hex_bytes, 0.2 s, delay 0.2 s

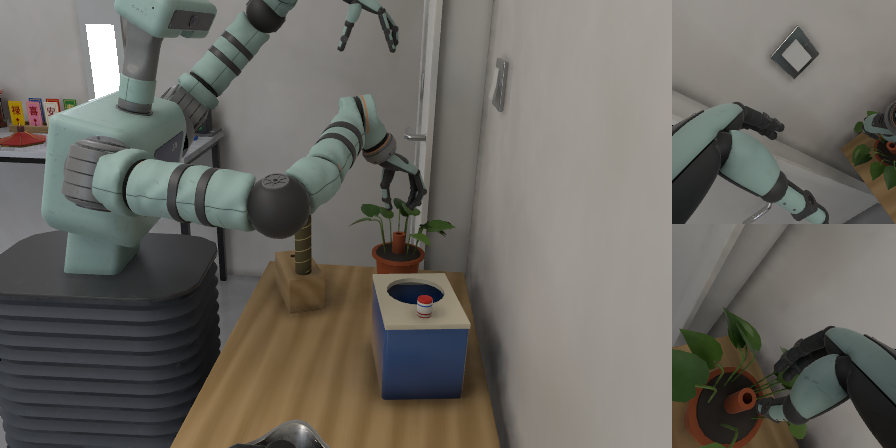R 129 368 1076, 0 100 0, 95 0 31, 31, tips 13 17 105, 18 61 105, 3 61 106. L 61 81 1183, 0 100 0, -100 0 3, 81, tips 13 10 103, 18 -89 104, 3 -90 105. Base. Camera 569, 0 36 93, 100 -1 0

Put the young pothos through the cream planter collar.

7F47FA9538008008009DB800800800800800800800800800800800800800800800000800800800800800800800800800800800800
